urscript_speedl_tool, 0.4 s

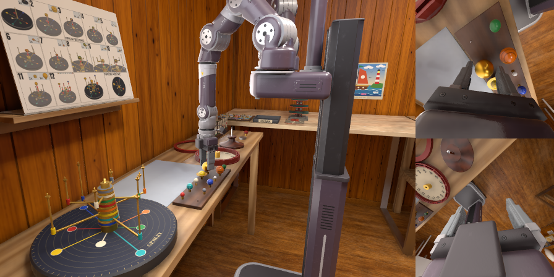R 309 129 1471, 0 100 0, 75 0 67, 94. L -4 372 1030, 0 100 1, 50 1 -87, 53. Base. Camera 426, 0 24 97, 100 0 0

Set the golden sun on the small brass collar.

speedl(in_tool([0.001, 0.000, 0.000, 0.00, 0.00, 0.00]), a=5) # right
rq_move(0) # right
speedl(in_tool([-0.002, 0.000, 0.025, -0.01, 0.00, 0.00]), a=5) # left
rq_move(113) # left
set_base([0.000, 0.000, 0.000])
